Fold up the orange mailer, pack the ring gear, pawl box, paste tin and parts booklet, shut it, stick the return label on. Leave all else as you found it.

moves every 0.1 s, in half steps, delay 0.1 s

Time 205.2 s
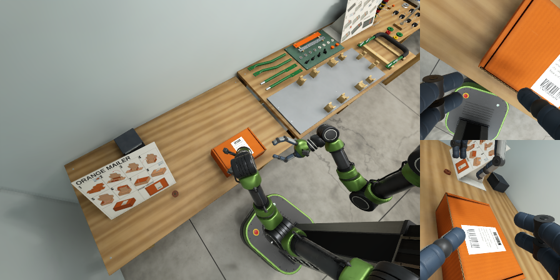C567 R590720334403523503488435575050t500466645i512533647m488533647e690725279 L540722315491599504545500589055t500537645i512465646m488464647e581717243

done
